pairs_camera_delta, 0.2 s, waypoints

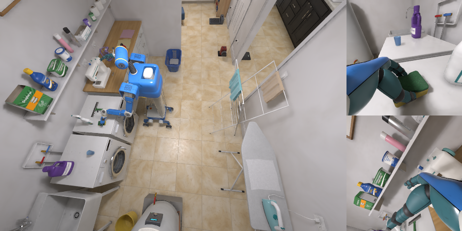R -904 -727 1505, -33 81 -49, -92 -17 35, 96, tips 15 -12 123, 21 106 124, 4 106 125. L -1004 105 1619, -54 37 76, -8 -92 39, 50, tips 16 -13 125, 21 -77 126, 4 -78 126. Base. Camera 2363, -5 -38 -92

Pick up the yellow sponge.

R: position x=+0 y=+0 z=+0 | L: position x=+0 y=+0 z=+0 grip=-11 thumb thumb_x=+0 thumb_y=-5 thumb_z=-1 index index_x=+0 index_y=+4 index_z=-1 middle middle_x=+0 middle_y=+2 middle_z=-1
